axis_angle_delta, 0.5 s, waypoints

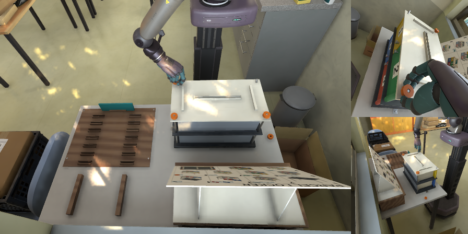R 336 -181 256, -1 0 -100, 34 94 0, 20, tips 15 28 124, 23 63 125, 6 64 125, -10 43 56, -22 41 51. Base. Camera 999 -123 917, -57 -6 -82, -3 100 -6

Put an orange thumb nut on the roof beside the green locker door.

position: 0.1 -0.1 0.1; rotation: 0.00 -0.01 -1.00 71.2; gripper: 0.5; thumb: 0.1 1.5 -0.4; index: -0.1 -0.6 -0.2; middle: 0.0 -0.7 -0.3; ring: 0.0 0.0 0.0; little: 0.0 0.0 0.0
base: 0.0 0.0 0.0
